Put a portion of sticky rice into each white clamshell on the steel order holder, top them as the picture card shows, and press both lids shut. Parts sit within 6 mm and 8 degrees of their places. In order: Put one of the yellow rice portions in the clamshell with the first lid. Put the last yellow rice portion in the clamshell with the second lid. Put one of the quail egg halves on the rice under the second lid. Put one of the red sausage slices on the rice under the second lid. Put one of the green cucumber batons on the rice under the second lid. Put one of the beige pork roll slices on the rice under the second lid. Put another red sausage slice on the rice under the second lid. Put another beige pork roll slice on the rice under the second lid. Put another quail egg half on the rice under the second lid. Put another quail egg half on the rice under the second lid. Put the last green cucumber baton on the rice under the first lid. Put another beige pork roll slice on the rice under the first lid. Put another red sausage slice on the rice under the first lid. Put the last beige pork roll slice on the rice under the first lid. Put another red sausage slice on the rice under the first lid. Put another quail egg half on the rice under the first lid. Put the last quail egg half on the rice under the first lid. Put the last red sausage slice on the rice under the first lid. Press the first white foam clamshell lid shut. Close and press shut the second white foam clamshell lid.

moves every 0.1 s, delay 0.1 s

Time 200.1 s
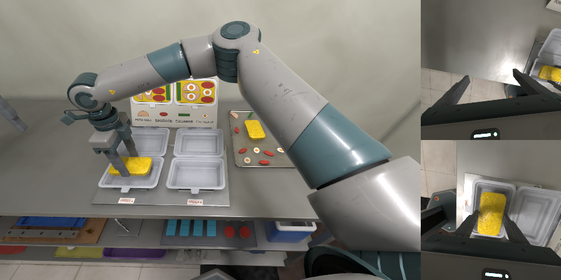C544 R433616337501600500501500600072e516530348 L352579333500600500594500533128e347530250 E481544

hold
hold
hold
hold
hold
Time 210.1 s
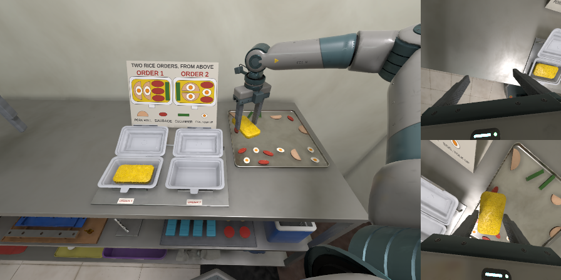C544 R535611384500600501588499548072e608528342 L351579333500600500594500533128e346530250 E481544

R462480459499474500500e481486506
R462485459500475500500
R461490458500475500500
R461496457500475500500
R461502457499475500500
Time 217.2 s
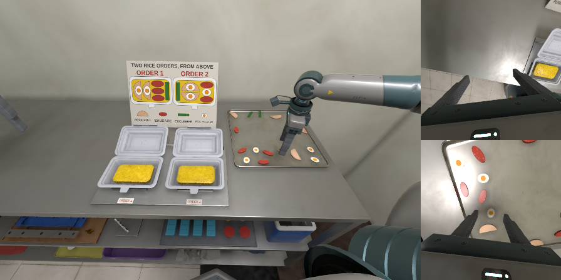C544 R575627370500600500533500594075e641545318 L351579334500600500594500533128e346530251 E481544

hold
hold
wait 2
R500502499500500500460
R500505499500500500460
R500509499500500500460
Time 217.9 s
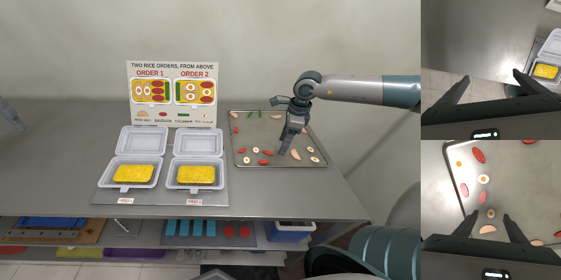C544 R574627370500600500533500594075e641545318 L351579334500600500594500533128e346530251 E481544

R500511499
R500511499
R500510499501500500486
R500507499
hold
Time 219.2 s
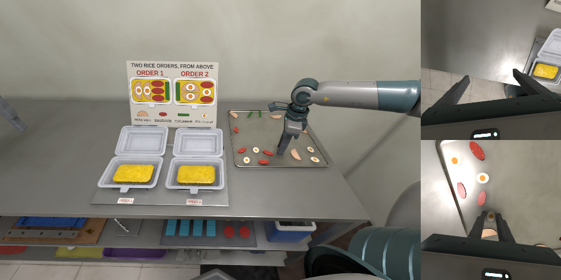C544 R574632370500600501533499594029e640546319 L351579334500600500594500533128e346530251 E481544

R500499499500500500497
hold
R500499499500500500497
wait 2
R500495499
R499488499
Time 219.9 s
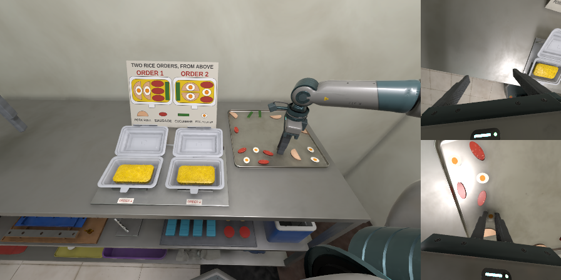C544 R574632370500600500533500594024e640546319 L351579334500600500594500533128e346530251 E481544

R490480495500499500500
R475475488500497500500
R457474480500495500500e481483520
R443478474500493500500e473480528
R435482470500492500500e465477534
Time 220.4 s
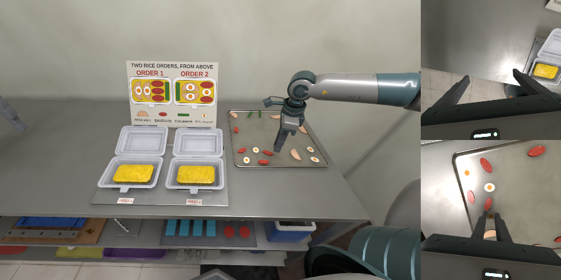C544 R566625366500600501530499595024e638544321 L351578334500600500594500533128e346530251 E481544

R431485468500491500500e457476538
R430486467499491501500e451475539
R429487467499492501500
R429488467499492501500
R429490467500492501500
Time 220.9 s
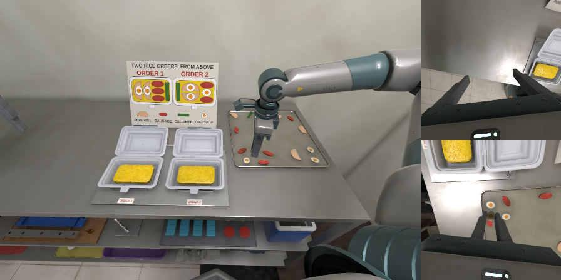C544 R536619353501600501518499598024e618533338 L351579334500600500594500533128e346530250 E481544

R429492467500491500500e431480536
R429495467500491500500e425483534
R430498467499491501500e423484529
R433501468499492501500e424490525
R444504473499493501500
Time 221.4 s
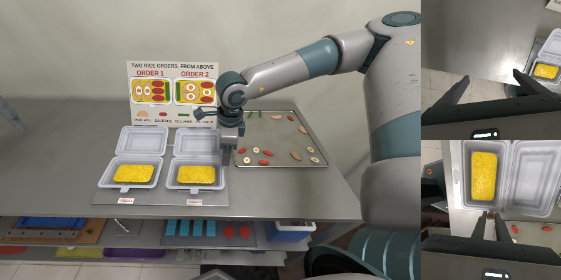C544 R511617341501600501507499600024e595526348 L351579333500600500594500533128e346530250 E481544

R460508481
R477509488
R490507494
R497503497
hold
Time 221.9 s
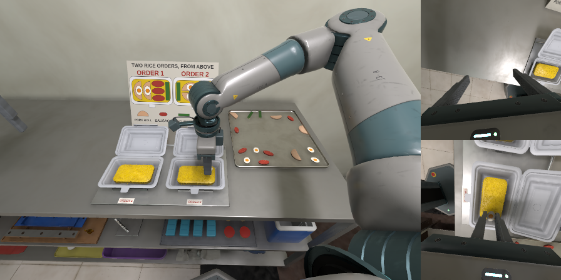C544 R498620335501600500502500600024e577526354 L352579333500600500594500533128e346530250 E481544

hold
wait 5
R502500500
hold
hold
R502502499
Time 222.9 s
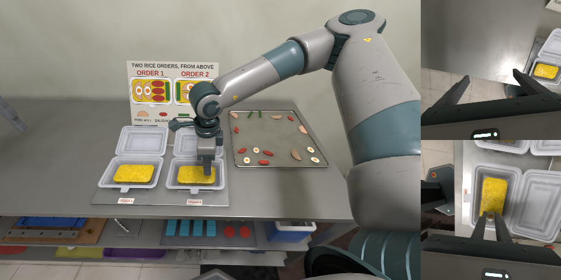C544 R498620335500600500502500600024e577526354 L352579333500600500594500533128e346530250 E481544

R502504499
R502509499
R502512499
R501512499
R501509499
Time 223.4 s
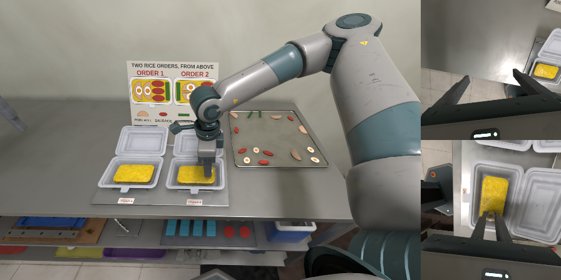C544 R499624335500600500502500600024e576529355 L351579333500600500594500533128e346530250 E481544

R501505500
hold
R501501500
hold
hold
hold
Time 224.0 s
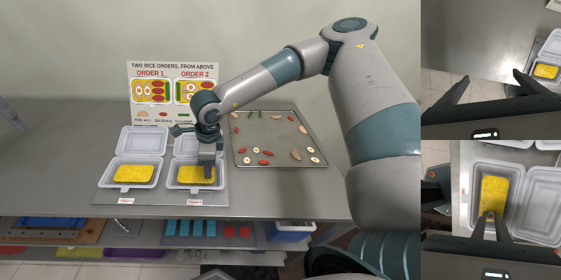C544 R499625335500600500502500600024e576530355 L352579333500600500594500533128e346530250 E481544

R501499499501499500506
hold
hold
R501499499500500500500
hold
R501493499
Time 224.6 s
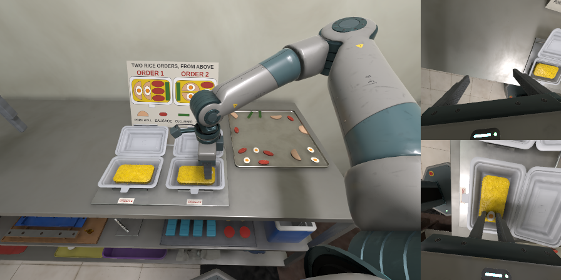C544 R499625335500600501501499600030e576530355 L352579333500600500594500533128e346530250 E481544

R502487502
R508478512
R515472525
R524471539e536490488
R530473549500499501500e540493486
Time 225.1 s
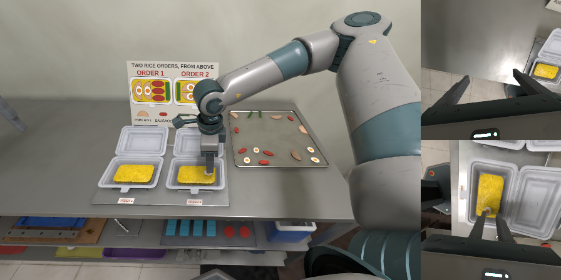C544 R501619340500600501501499600030e580527353 L352579333500600500594500533128e346530250 E481544

R534477556
R536479559500498500500
R536481560
R536482561
R536487561501499500500
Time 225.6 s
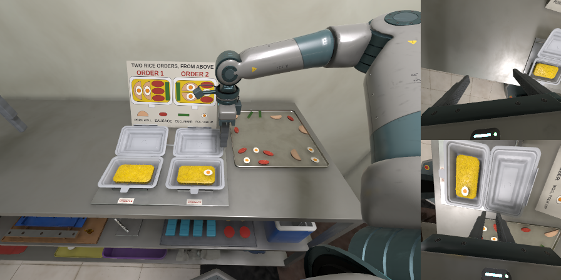C544 R513610362500600500500500600030e595526348 L351579333500600500594500533128e346530250 E481544

R537493561501499500500e514507496
R537503561501498500500
R536511561
R535521559
R533528556501499499500
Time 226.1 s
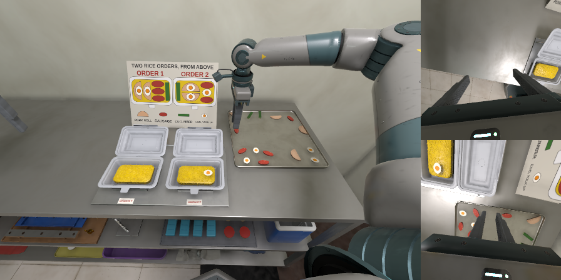C544 R528611389499600499498501600030e602531347 L351579333500600500594500533128e346530250 E481544

R528536547501499499500
R522541536
R514537522
R507530511501499500500
R502518504e495507503
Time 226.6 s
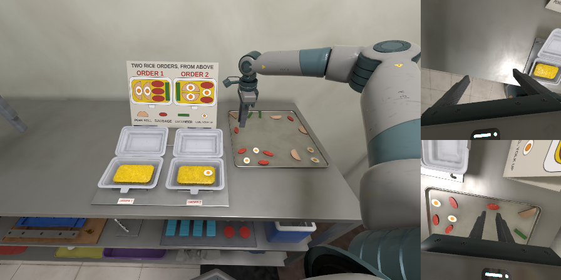C544 R536624402500600499497501600030e601539349 L351579333500600500594500533128e346530250 E481544

hold
hold
R500500499501500500500
hold
hold
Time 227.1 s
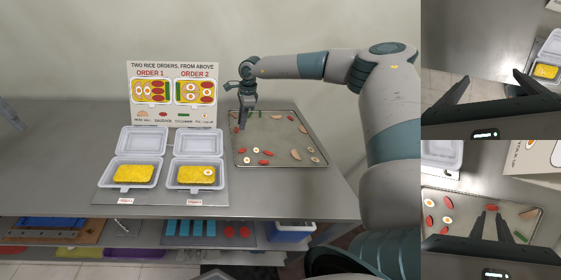C544 R537627403500600500496500600030e600540349 L351579333500600500594500533128e346530250 E481544

R497500499500500500522
R494502499
R488508499
R486513499
R488514499
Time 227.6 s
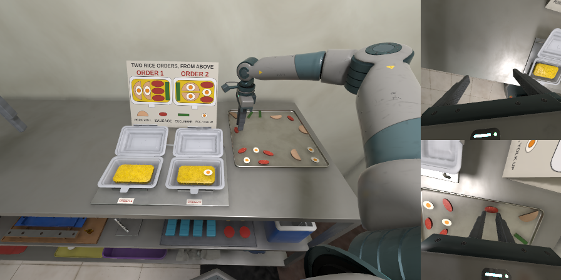C544 R534629403500600500496500600052e598541350 L351579333500600500594500533128e346530250 E481544

R494513499
hold
R500504499
hold
hold
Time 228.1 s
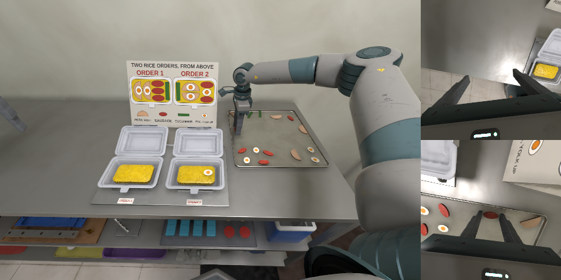C544 R532632403500600500496500600052e596543351 L351579333500600500594500533128e346530250 E481544

hold
hold
R500499499
hold
R499499499
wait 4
R501499499500500500497
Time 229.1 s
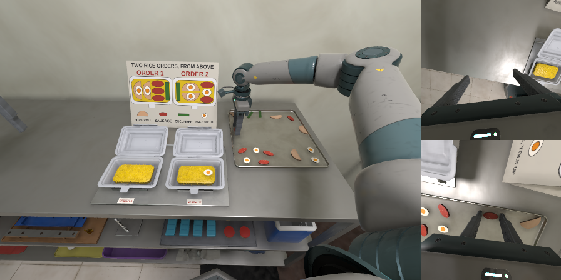C544 R532633403500600500496500600052e596543351 L351579333500600500594500533128e346530250 E481544

R501499499500500500496
hold
R500499499500500500497
hold
R500499499500500500497
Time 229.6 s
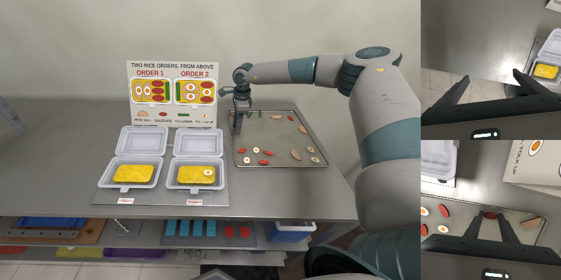C544 R532633403500600500496500600045e596543351 L351579333500600500594500533128e346530250 E481544

hold
hold
R501499499
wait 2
R501492499
R500485499500501500500
R500473499501506500500
R500464498500512500500
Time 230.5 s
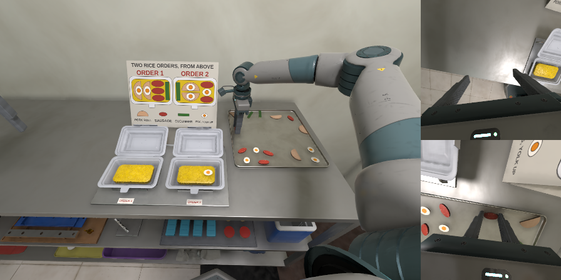C544 R532631403500600500496500600043e596542351 L351579333500600500594500533128e346530250 E481544

R498457493500518500500
R495454488500522500500
R492457479500524500500e501474494
R488462471500525500500
R485470463500525500500
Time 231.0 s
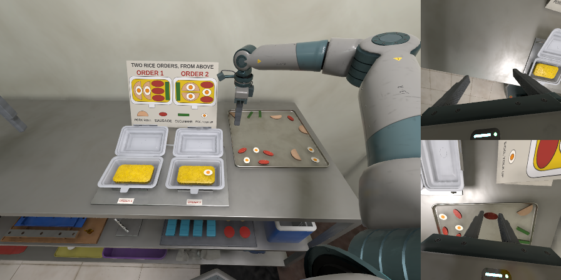C544 R530616400500600501519499598043e598534349 L351579333500600500594500533128e346530250 E481544

R482477458500525500500
R481484455500525500500
R480490453499525500500
R479495452499526500500
R479499452499526500500
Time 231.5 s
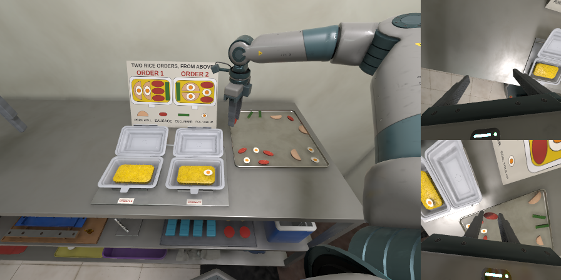C544 R523607385500600501551499586043e599526347 L351579333500600500594500533128e346530250 E481544

R479503452499526500500e490489501
R479505452499525501500
R480508452499525501500
R480509453500525500500
R480510453500526500500
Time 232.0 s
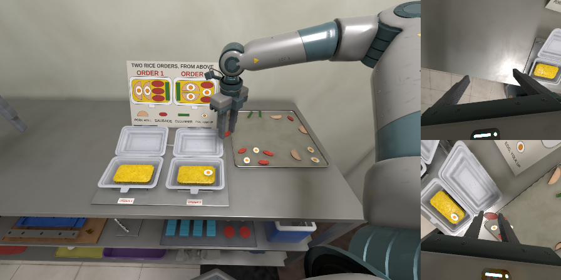C544 R515608366500600501577500564043e596522347 L351579333500600500594500533128e346530250 E481544

R480510453500526500500
R480511453499526501500e475491505
R480511453499525501500e472492506
R480511453499525501500
R480512453500525500500
